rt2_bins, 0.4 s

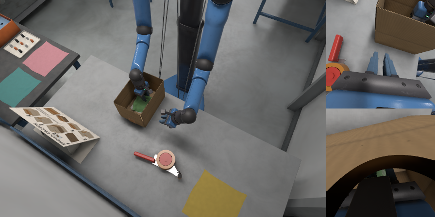R 421 -44 54, 3 17 -98, -100 1 -2, 28. L 544 160 168, 8 -63 -77, -99 -12 0, 19. Base. Camera 901 423 1239, -35 -25 -90, -49 87 -5

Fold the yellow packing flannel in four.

0 126 128 136 129 130 128 173 128 128 128 128 128 128 205 128 128 128
